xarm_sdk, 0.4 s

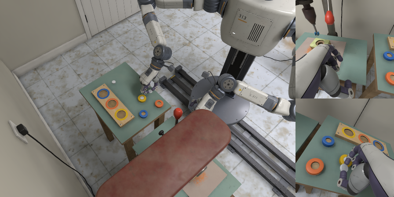R 542 -285 764, 12 19 -97, 92 -40 4, 8, tips 18 31 106, 18 62 108, 7 45 62, -10 42 56, -22 41 51. L 557 -50 812, 15 -55 -82, -97 -26 0, 33, tips 15 -14 109, 16 -80 109, 6 -44 74, -10 -40 66, -22 -40 59. Base. Camera 1076 112 1734, -43 -33 -84, -58 81 -3
right.set_servo_cartesian([542.2, -284.8, 763.6, 177.9, -12.8, 67.1])
right.set_gripper_position(69)
right.move_thumb(17.9, 30.9, 106.2)
right.move_index(18.0, 62.4, 108.0)
right.move_middle(6.6, 44.9, 62.3)
right.move_ring(-10.0, 42.4, 55.9)
right.move_little(-21.7, 41.4, 50.6)
left.set_servo_cartesian([556.7, -49.5, 811.9, -179.8, -35.0, -75.0])
left.set_gripper_position(291)
left.move_thumb(15.2, -13.8, 109.0)
left.move_index(15.7, -79.9, 109.5)
left.move_middle(6.1, -43.6, 73.9)
left.move_ring(-10.3, -40.0, 65.9)
left.move_little(-21.8, -39.6, 59.3)
base.move(0.0, 0.0, 0.0)

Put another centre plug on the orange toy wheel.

right.set_servo_cartesian([548.8, -239.3, 746.3, 177.3, -15.9, 71.1])
right.set_gripper_position(0)
right.move_thumb(18.1, 36.5, 103.4)
right.move_index(19.1, 55.8, 104.8)
right.move_middle(6.6, 45.0, 62.3)
right.move_ring(-10.5, 41.9, 56.1)
right.move_little(-21.3, 41.4, 50.5)
left.set_gripper_position(295)
left.move_thumb(15.8, -13.8, 108.7)
left.move_middle(6.1, -43.6, 74.0)
left.move_ring(-10.3, -39.9, 65.8)
left.move_little(-21.6, -39.6, 59.4)
